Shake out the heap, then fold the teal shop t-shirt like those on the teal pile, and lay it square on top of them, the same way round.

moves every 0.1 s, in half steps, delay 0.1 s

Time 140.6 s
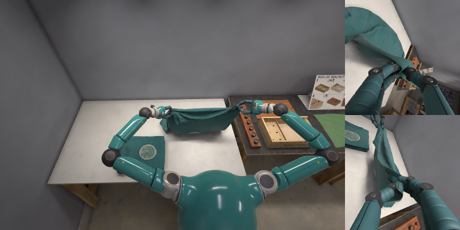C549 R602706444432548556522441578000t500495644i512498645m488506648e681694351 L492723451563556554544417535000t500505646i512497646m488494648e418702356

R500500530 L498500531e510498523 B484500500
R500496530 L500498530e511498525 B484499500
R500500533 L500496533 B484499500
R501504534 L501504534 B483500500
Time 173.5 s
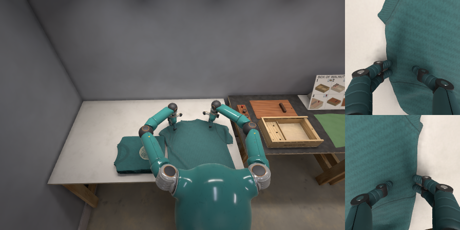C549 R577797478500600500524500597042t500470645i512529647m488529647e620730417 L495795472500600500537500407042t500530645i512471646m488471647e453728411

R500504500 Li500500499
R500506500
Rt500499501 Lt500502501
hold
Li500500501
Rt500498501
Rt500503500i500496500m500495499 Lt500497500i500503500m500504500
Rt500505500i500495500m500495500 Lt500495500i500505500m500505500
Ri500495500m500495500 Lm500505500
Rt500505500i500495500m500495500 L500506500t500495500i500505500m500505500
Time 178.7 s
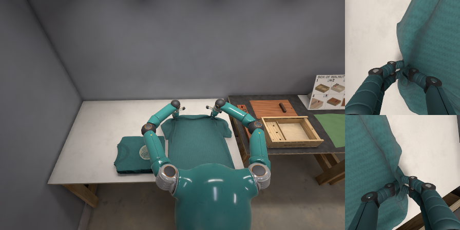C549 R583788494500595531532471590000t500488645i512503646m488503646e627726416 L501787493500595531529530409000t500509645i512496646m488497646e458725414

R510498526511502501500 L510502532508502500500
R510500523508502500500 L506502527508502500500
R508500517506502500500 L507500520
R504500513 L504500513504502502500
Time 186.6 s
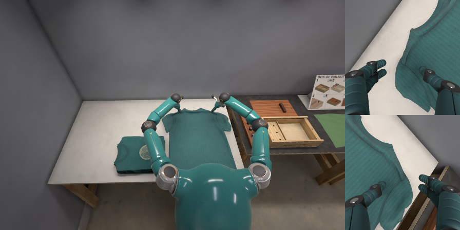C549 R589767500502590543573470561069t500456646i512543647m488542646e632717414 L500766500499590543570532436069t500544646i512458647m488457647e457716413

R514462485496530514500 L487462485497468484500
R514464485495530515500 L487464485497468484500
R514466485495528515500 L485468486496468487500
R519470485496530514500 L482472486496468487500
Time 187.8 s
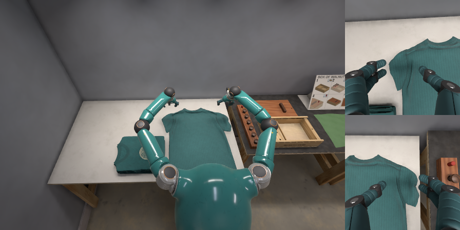C549 R600751492500593538600498504069t500456646i512543647m488542646e641711410 L489751492500593538600502496069t500544646i512458647m488457647e448710408

L494500497500494497500
hold
hold
hold
hold
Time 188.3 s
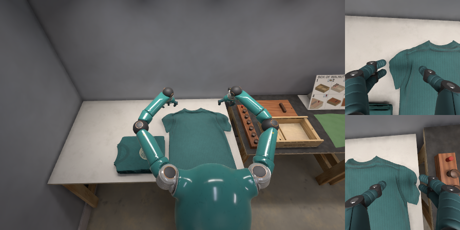C549 R601750491501593537600499500069t500456646i512543647m488542646e642711410 L488750491500593538600500500069t500544646i512458647m488457647e448710408

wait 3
B499500502
B498499509
L500500500 B497497519
R499500499 B496495530
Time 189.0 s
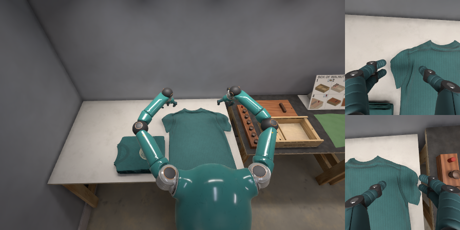C549 R596750492500593537600499503069t500456646i512543647m488542646e640711412 L484751489499593538600500502069t500544646i512458647m488457647e446710405

B495494539
B493493548
R500500500 B492492556
B491491563
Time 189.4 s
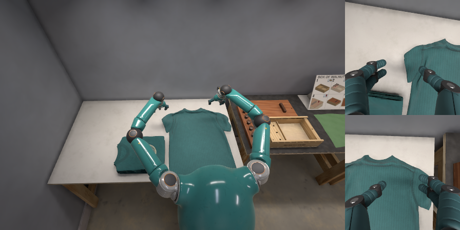C549 R575751495494593537599499516069t500456646i512543647m488542646e629711421 L464751476494593537599500516069t500544646i512458647m488457647e438710387

B490489569
B490488575
B490488578
B489488580
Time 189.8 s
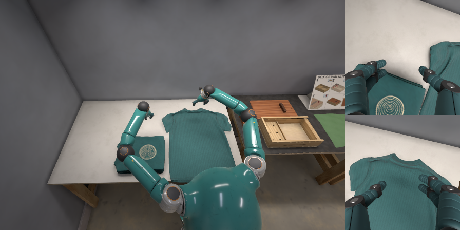C549 R541750493486593535593499538069t500456646i512543647m488542646e609711433 L437750450486593535593500537069t500544646i512458647m488457647e430710358

B489488580
B489488580
B489488579
B489489577
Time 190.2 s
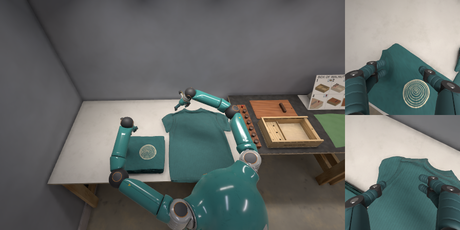C549 R505750482479593530581499559069t500456646i512543647m488542646e585711440 L414751416478593531581500558069t500544646i512458647m488457647e430710324

B490489572
B491490567
B492491560
R500502500499500501500 B493492553
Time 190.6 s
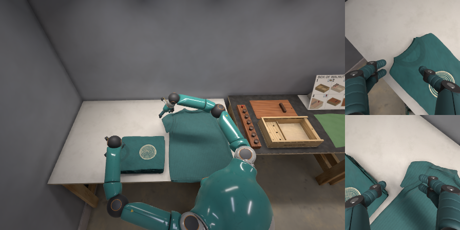C549 R477750466473593526567499574069t500456646i512543647m488542646e564711441 L401750383472593526568500574069t500544646i512458647m488457647e435710297

R500500500 B494493545
B495495535
B496497525
B498498516
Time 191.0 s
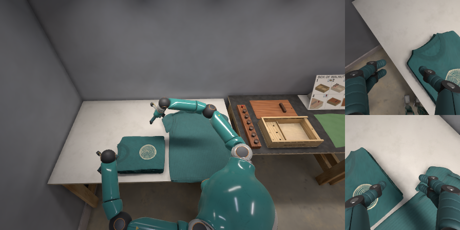C549 R463750455470593522559500581070t500456646i512543647m488542646e553711440 L397750364470593522559500581069t500544646i512458647m488457647e441710282

hold
R499502501
hold
hold
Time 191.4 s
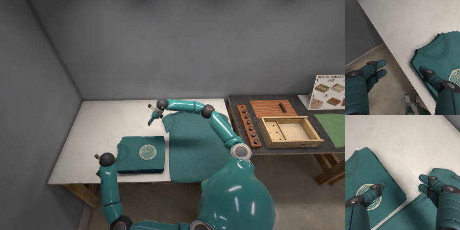C549 R462751454470593521558500582070t500456646i512543647m488542646e552711440 L397751363469593522558500581069t500544646i512458647m488457647e441710281

R500500500t500501500i500499500m500499500 L503500500t500499500i500501500m500501500
R502502509500504500500t500509500i500491500m500491500 L520500504497506500500t500491500i500509500m500509500
R506506519499508499500t500512500i500488500m500488500 L541502506494512497500t500488500i500512500m500512500
R510510529499512499500t500512500i500488500m500488500 L562502509490520495500t500488500i500512500m500512500
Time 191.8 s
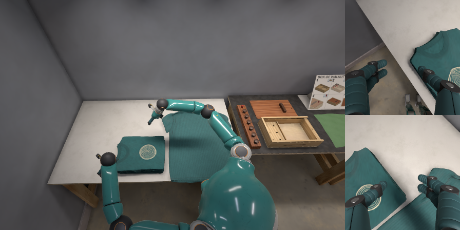C549 R462751456471593522560500580056t500463646i512536647m488536647e552712440 L401751363471593521561501579056t500537646i512464647m488464647e441710281

R510514534497514497500t500508499i500493499m500493500 L579504513488526495500t500496500i500503500m500503500
R511516539497516497500t500503500m500498500 L591508515488530495500t500485497i500512498m500512498
R513520542497518497500t500509498i500493498m500494499 L598514514486532494500t500496499i500503499m500503499
R515522543497520497500t500500501i500499500m500499500 L600516512485534492500t500486496i500512497m500512497
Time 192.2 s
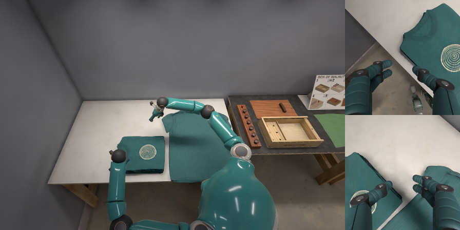C549 R465755464475594523569500572041t500471645i512528646m488529646e552713440 L420753366478596518577505564034t500525644i512474646m488474646e442710282

R515524540497520497500t500499500 L600518512485534492500t500504501i500498501m500498501
R515526538499520499500i500503501 L597520509485532492500
R515526535499518499500 L597522506485532492500
R515528535497518497500 L597524506486530494500
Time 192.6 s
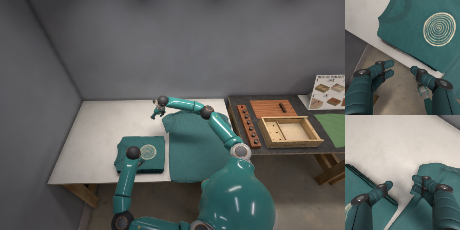C549 R469760472480595525579500562041t500470645i512529647m488528646e552715441 L442757368487599511590507542037t500528645i512473646m488473646e442711287

R517530533496518498500 L598528504489526494500
R518534532496516498500 L596534502492524494500
R520536531496516498500 L595538501493522493500
R517538528497514497500 L592542500495520494500
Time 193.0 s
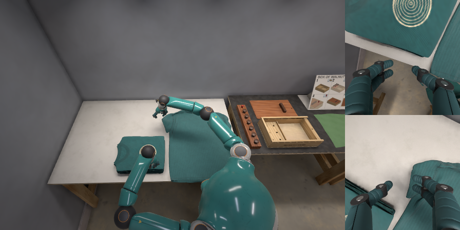C549 R473767479485596524586501551042t500470645i512529647m488529646e552718441 L463764368493600506597505524039t500528645i512473647m488472647e443714294

R517540528497514497500 L589548500495518494500e508516533
R518542526496514498500 L588554499495520494500e511522539
R520544522497514500500 L584554500493520495500
R517540519499514499500 L574550498495516494500
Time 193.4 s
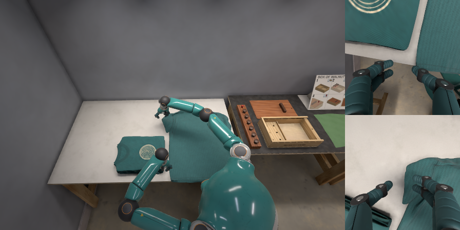C549 R477776484489597523591500542042t500470645i512529647m488529646e552722441 L482775368497600503599503510039t500528645i512473647m488472647e445719302

R515532516499512499500 L561542499496514496500
R509524510497508500500 L544534498496510496500
R508518506497506500500 L534524499497508497500
R504510504 L518512500
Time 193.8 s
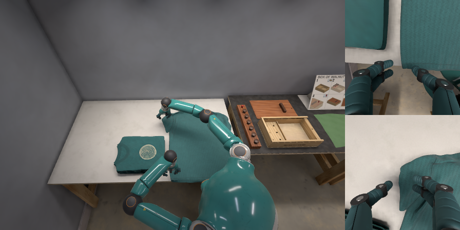C549 R480782487491597523594500535042t500470645i512529647m488529646e552724441 L493782367500600500600500501039t500528645i512473647m488472647e448724307

R501504501
hold
hold
R503508503501500499500t500503500i500497500m500497500 L500508500t500497500i500504500m500504500
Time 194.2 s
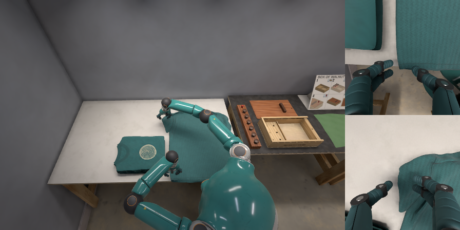C549 R480782487491597522594500535042t500470645i512529647m488529646e552725441 L494782367500600500600500501039t500528645i512473647m488472647e448724308

R504518504503500497500t500506499i500495499m500495499 L503518500t500496499i500503499m500503499
R505530506503500497500t500502500i500497500m500498500 L506528497t500486496i500511497m500511497
R507536507504502496500t500507498i500494499m500494499 L509534498t500498500i500502500m500502500
R508540509504502496500t500499501i500500501m500501501 L509540498t500489497i500509498m500509498
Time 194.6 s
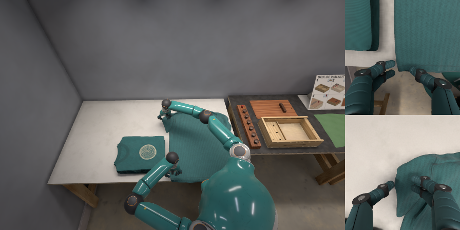C549 R481788488494597525594497534033t500475645i512525646m488525646e551727441 L495788367500600500600500501023t500519643i512480645m488479645e448727308

R510540508504502496500 L507538499t500505503i500497502m500497502
R507532507 L506528497t500505502
R503518503504500499500i500501500m500501500 L504518499
R501508501
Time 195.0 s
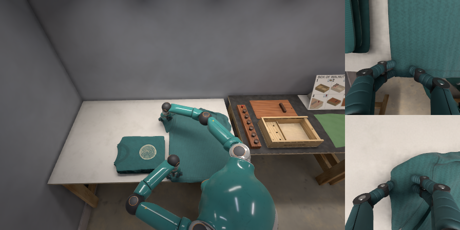C549 R483795490496596528594494534035t500473646i512525647m488526647e551730440 L496794367500600500600500501029t500524645i512478647m488477647e449731309

Li500499500m500499500
L500500500
hold
R500500500
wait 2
R500504500 L500502500
R500506500 L500506500
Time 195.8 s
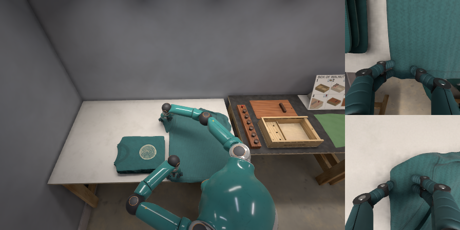C549 R483795490496596528594494534035t500473646i512526647m488526647e551730440 L496795367500600500600500501031t500524645i512477647m488476647e449731309

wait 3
Li500499500
hold
R500504500
R500506500
Rm500501500
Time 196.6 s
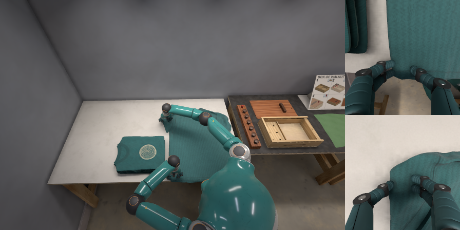C549 R483796490496596528594494534035t500473646i512526647m488525646e551731440 L496795367500600500600500501031t500524645i512477646m488477647e449731309

hold
Li500499501
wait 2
R500506500m500502501 L500504500
L500506500
Li500498500
R500508500
hold
Rm500502501 Li500498501
Rt500505500i500495500m500498501 Lt500496500i500503501m500504500
R501506501t500506500m500496501 Li500504500m500505500
